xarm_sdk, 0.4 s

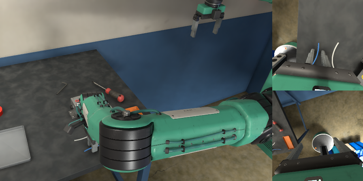R 565 40 1169, 0 0 -100, 0 -100 0, 110. L 393 601 864, 0 0 -100, 100 8 0, 24. Camera -231 819 1649, 68 -41 -61, -44 -89 10
right.set_servo_cartesian([564.6, 39.9, 1169.0, 179.9, 0.1, 0.0])
right.set_gripper_position(850)
left.set_servo_cartesian([393.1, 600.8, 863.8, 179.9, 0.1, 94.8])
left.set_gripper_position(187)

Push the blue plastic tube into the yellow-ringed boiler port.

right.set_servo_cartesian([564.3, 39.4, 1169.2, 180.0, 0.0, 0.0])
left.set_servo_cartesian([392.5, 600.4, 859.2, 179.9, 0.0, 94.6])
